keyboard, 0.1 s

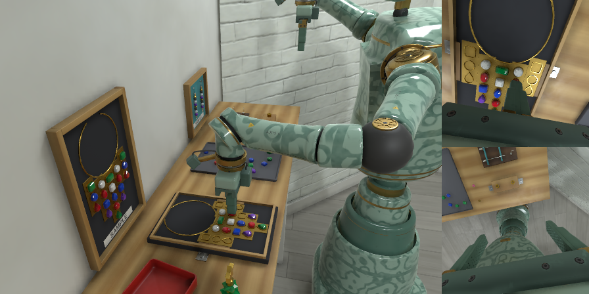R 263 257 1153, 0 100 0, 25 0 97, 110. L 8 521 627, 0 100 -1, 25 1 97, 0. Base. Camera 558, -2 49 87, 100 4 0

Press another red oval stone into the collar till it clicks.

L> d1 r11 w2
